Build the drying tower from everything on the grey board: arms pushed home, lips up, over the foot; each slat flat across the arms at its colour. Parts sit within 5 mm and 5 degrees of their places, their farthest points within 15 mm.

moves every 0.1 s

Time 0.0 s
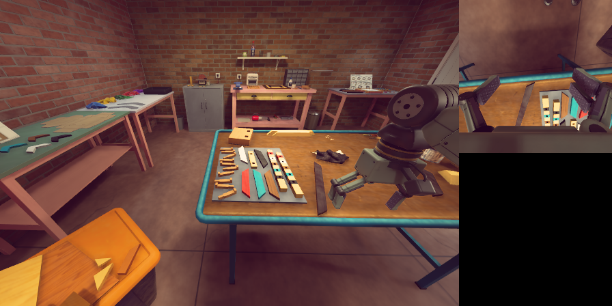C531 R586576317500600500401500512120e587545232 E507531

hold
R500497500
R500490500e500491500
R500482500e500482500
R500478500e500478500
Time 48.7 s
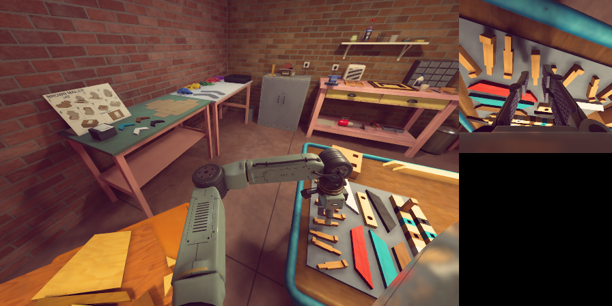C535 R592627332525597496514500599025e488587334 E471536

R500500500
R500502500
R500508500
R500515500
R499517501
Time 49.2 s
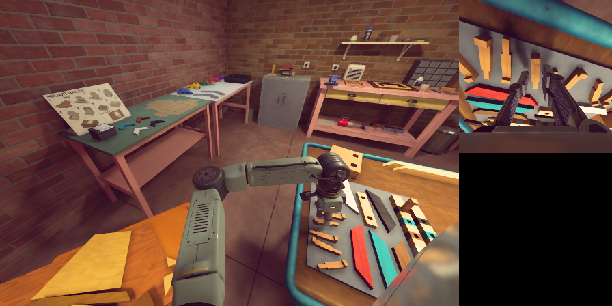C536 R592631332525597496515500599025e488589334 E471536

R499516500
R500509500
hold
hold
R500501500500500499475
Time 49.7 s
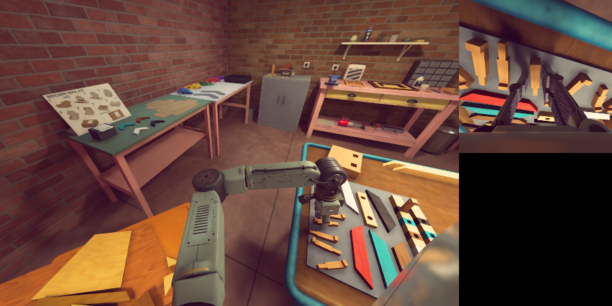C536 R592635332525597496515500599025e487591333 E471536

hold
R500501500500500500500
hold
hold
hold
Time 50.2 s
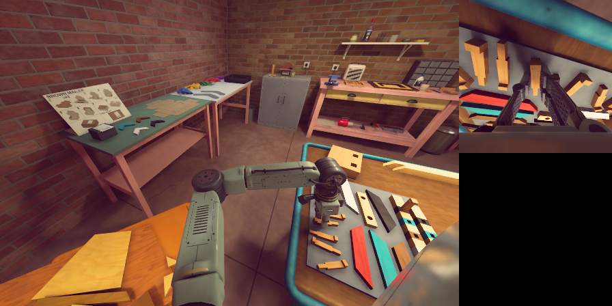C536 R592635332526597497515500599016e487592333 E471536

hold
hold
R502486498502502501500e504485502
R504474496506505503500e511476503
R507475493510508505500e518474502
R509483490512510506500
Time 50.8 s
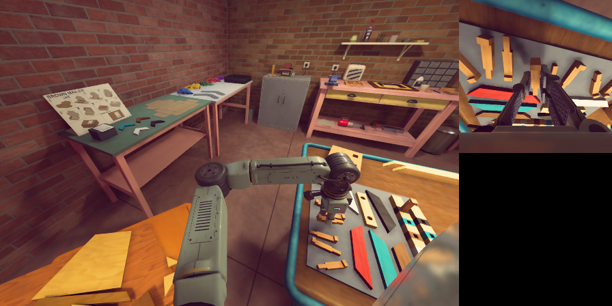C535 R594628330522598503522492597016e492585334 E471536

R510491490513510506500
R510495491513511507500
R510495491513511507500
R511497491513510506500
R514497491514511506500
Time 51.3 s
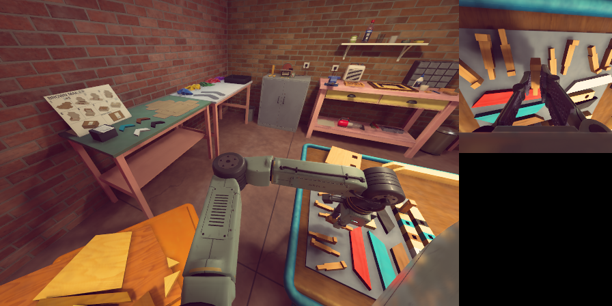C535 R599625325512596524543473586016e505575334 E471536

R517496493514511507500
R521495494513511507500e533480490
R524495496513511507500
R528493497513511507500
R533492498513511507500
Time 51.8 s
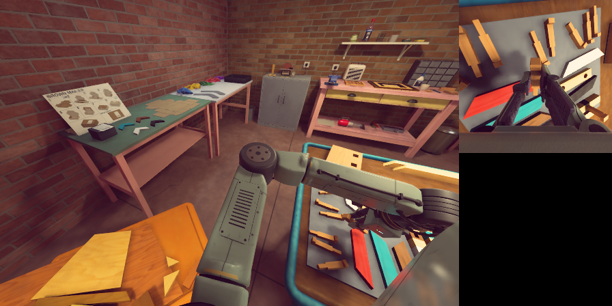C536 R610621323507590543562462569016e524564328 E471536

R537493500513511507500
R542492502514511507500
R546490504513511506500e542490474
R549490505513511506500
R548491505513512507500
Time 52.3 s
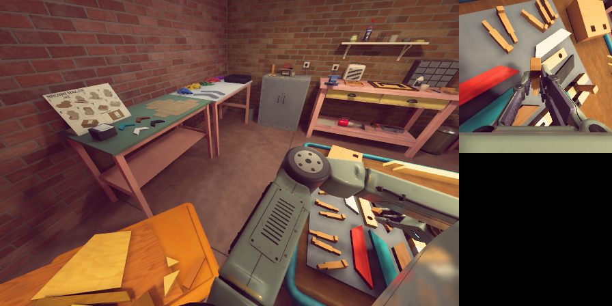C535 R635616324506576565581458542016e547559315 E471536

R546493505513512507500
R543493504513512507500
R539494504513512506500e527502473
R536496503513512506500e524502474
R533497503513512507500
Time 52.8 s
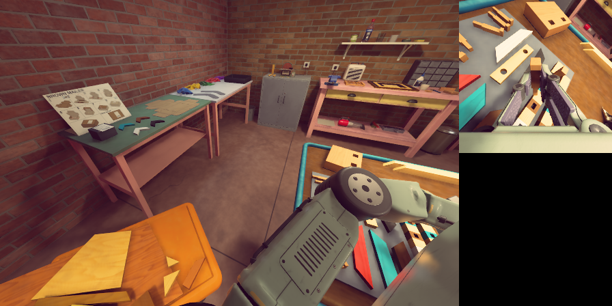C535 R658612326511560579592464514016e564561300 E471536

R530499503513513508500
R527499502512512507500
R524500501512512507500
R521502501512512507500
R520503502512512507500
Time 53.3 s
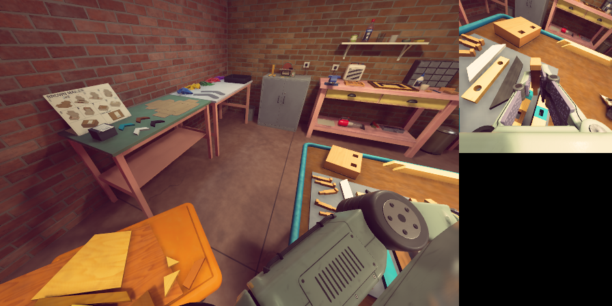C535 R672611327523543588597478486016e571566290 E471536

R520503501512513508500
R519504500512513508500
R519507500512512507500
R516515501509509506500e506510491
R511521500507507504500
